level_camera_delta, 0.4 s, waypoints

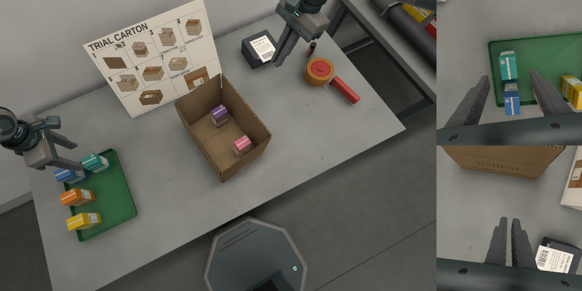R 160 559 445, -22 96 -15, -56 0 83, 8. L -468 632 167, 0 100 0, 49 0 -87, 69. Base. Camera 807, -4 95 30, 100 4 0

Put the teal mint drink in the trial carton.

R500500500500500500501 L501576503501503501500 B500500500
